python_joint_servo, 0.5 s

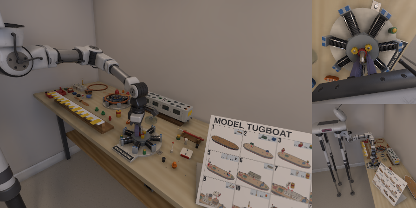R joints -17 89 107 113 98 75 142, 584 -276 53, 0 0 -100, -86 -50 0, 15. Torso joints 669. Base. Camera 120 -696 501, 75 52 -41, 60 -80 8
arm.servo_j([-0.298, 1.554, 1.861, 1.976, 1.703, 1.309, 2.487])
arm.gripper.move(0.015)
torso.move(0.669)
base.move(0.000, 0.000, 0.000)

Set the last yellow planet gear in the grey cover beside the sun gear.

arm.servo_j([-0.300, 1.552, 1.862, 1.975, 1.702, 1.305, 2.490])
arm.gripper.move(0.030)
